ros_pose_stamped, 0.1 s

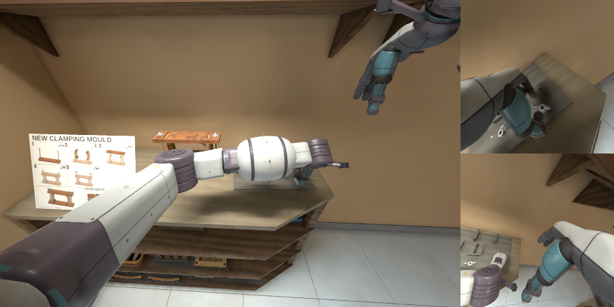R 738 -228 423, 0 0 -100, 98 -17 0, 119, tips 21 -14 152, 30 130 154, 6 130 155. L 806 -150 38, 0 0 -100, -99 -11 0, 23, tips 24 -28 133, 25 -89 135, 9 -54 93. Camera 228 23 547, 79 21 -58, 26 -97 0
right_pose: {position: {x: 0.7377, y: -0.2282, z: 0.4229}, orientation: {x: -0.766, y: -0.643, z: -0.001, w: 0.000}}
right_gripper: {position: 0.1190}
right_thumb: {thumb_x: 0.0213, thumb_y: -0.0136, thumb_z: 0.1519}
right_index: {index_x: 0.0299, index_y: 0.1296, index_z: 0.1536}
right_middle: {middle_x: 0.0058, middle_y: 0.1303, middle_z: 0.1545}
left_pose: {position: {x: 0.8057, y: -0.1497, z: 0.0377}, orientation: {x: 0.744, y: -0.668, z: 0.000, w: 0.001}}
left_gripper: {position: 0.0233}
left_thumb: {thumb_x: 0.0242, thumb_y: -0.0279, thumb_z: 0.1333}
left_index: {index_x: 0.0253, index_y: -0.0889, index_z: 0.1352}
left_middle: {middle_x: 0.0089, middle_y: -0.0543, middle_z: 0.0927}

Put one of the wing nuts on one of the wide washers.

right_pose: {position: {x: 0.7377, y: -0.2283, z: 0.4229}, orientation: {x: -0.766, y: -0.643, z: -0.001, w: 0.000}}
right_thumb: {thumb_x: 0.0212, thumb_y: -0.0135, thumb_z: 0.1519}
left_pose: {position: {x: 0.8049, y: -0.1540, z: 0.0287}, orientation: {x: 0.724, y: -0.690, z: 0.002, w: -0.003}}
left_gripper: {position: 0.0165}
left_thumb: {thumb_x: 0.0243, thumb_y: -0.0329, thumb_z: 0.1333}
left_index: {index_x: 0.0253, index_y: -0.0839, index_z: 0.1352}
left_middle: {middle_x: 0.0089, middle_y: -0.0543, middle_z: 0.0928}
